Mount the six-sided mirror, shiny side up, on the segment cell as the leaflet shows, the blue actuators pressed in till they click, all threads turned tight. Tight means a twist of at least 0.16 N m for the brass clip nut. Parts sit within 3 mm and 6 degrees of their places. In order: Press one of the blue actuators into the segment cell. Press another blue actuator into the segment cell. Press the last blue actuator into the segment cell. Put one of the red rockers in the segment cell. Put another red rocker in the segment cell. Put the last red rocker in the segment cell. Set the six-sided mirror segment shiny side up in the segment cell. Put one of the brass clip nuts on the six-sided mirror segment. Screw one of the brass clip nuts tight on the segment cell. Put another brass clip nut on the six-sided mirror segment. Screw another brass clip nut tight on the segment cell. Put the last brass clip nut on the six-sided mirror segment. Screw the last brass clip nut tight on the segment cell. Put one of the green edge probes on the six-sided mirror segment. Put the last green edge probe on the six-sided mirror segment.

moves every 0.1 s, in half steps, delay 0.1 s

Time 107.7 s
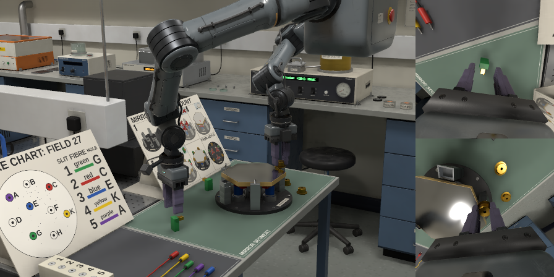C516 R556648687500600500597500523025e574555755 L472658621500600500449500586044e479537568

R500500498500616500500e502502499
R500500500500616500500e498498500
R500500500500618500500e502502500
R500500500500618500500e496498499
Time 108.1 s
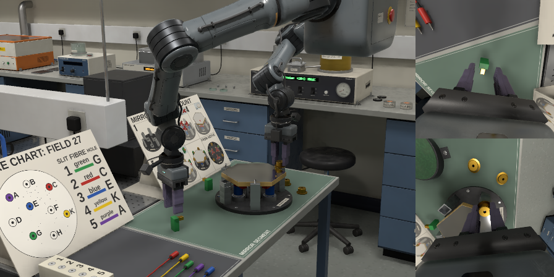C516 R556648687500600500580500440025e574555755 L472658621500600500449500586044e479537568

R500500500500610500516e500502500
R498500500500566500500
R498500500500522500500
R498500500500504500500
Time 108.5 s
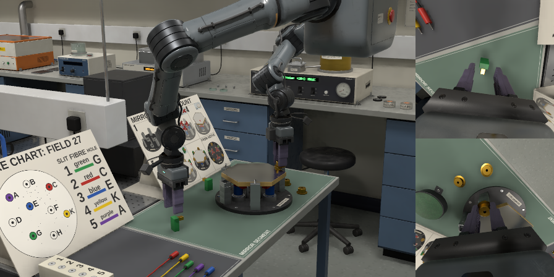C516 R556649687500600500529500404025e574556755 L472658621500600500449500586044e479537567

hold
hold
R502500500500492500500
R502500500500450500500
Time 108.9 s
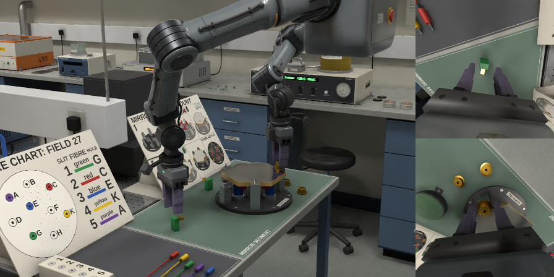C516 R556649687500600500528500404041e574556755 L472658621500600500449500586044e479537567

R500500500500406500500e480476499
R500500500500386500500
R498500500500384500500
R500500500500384500500e470468495
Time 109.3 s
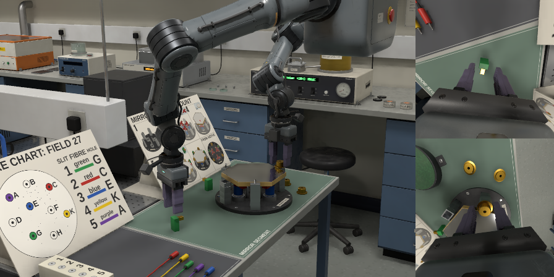C516 R556649687500600500583500444041e571552754 L472658621500600500449500586044e479537568

R500500500500384500500
R500498500500384500500
R502500500500382500500e471466491
R500500500500384500500
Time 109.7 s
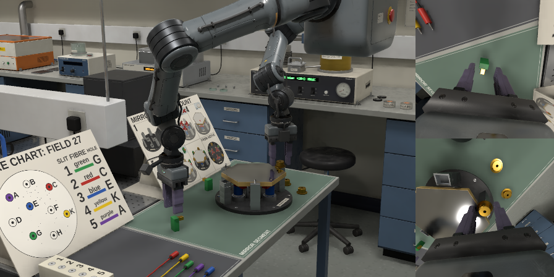C516 R556649687500600500596500529041e565546753 L472658621500600500449500586044e479537568

R500500500500384500500
R500500500498384500500
R500500500500384500500e487484495
R500498500500382500500e500500500
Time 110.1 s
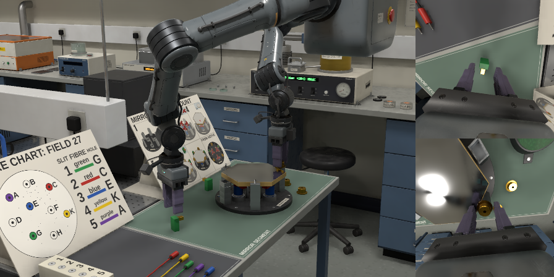C516 R556649687500600500538500592041e559539750 L472658621500600500449500586044e479537568

R500500500500382500500e503502503
R500500502500384500500e502502500
R500500500500384500500e502502500
R500500500500384500500e500500500
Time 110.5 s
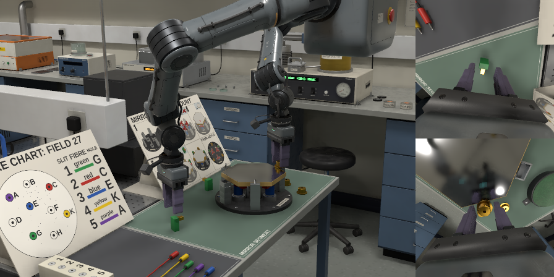C516 R556649687500600500452500588041e559539750 L472658621500600500449500586044e479537568

R500500500500384500500e501502502
R500500500500382500500e501502502
R500500500500384500500e498498500
R500500500500384500500e500500500
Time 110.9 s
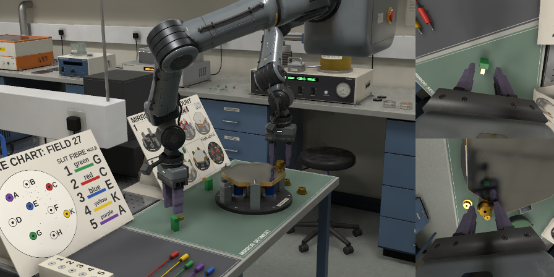C516 R556649687500600500402500518041e559539750 L472658621500600500449500586044e479537568

R500500500500390500460e498496500
R500500502500432500500
R498500501500476500500
hold
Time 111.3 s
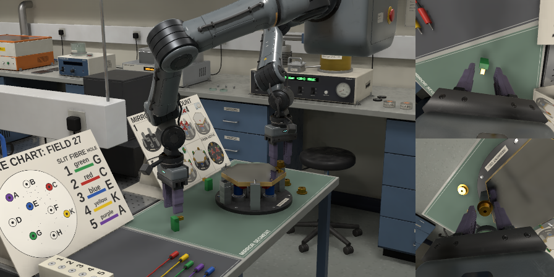C516 R556649687500600500410500457041e558538750 L472658621500600500449500586044e479537568

R500500498
hold
hold
hold
R500500498500550500500
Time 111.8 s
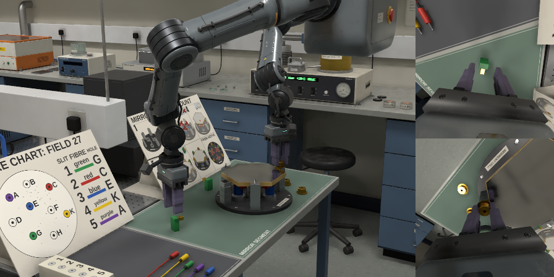C516 R556649687500600500410500456025e558538750 L472658621500600500449500586044e479537568

R500500498500600500500
R500500498500616500500
R500500498498616500500
R500500498500618500500
